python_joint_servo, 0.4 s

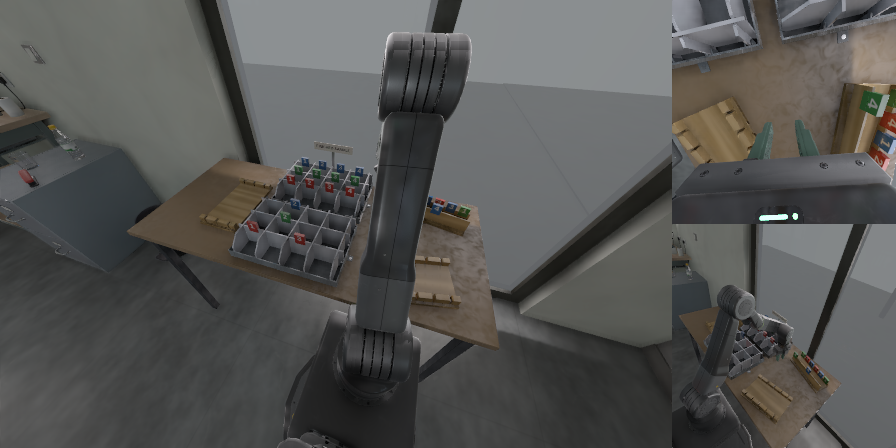R joints -10 36 88 1 56 -75, 547 20 142, 0 1 -100, 100 -9 0, 31. Torso joints 448. Base. Head 19 46. Camera -92 27 691, 66 23 -72, 33 -95 0
arm.servo_j([-0.169, 0.621, 1.534, 0.012, 0.983, -1.315])
arm.gripper.move(0.031)
torso.move(0.448)
base.move(0.000, 0.000, 0.000)
head.move(0.332, 0.803)

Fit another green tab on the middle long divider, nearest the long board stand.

arm.servo_j([-0.006, 0.739, 1.344, 0.002, 1.054, -1.448])
head.move(0.331, 0.803)
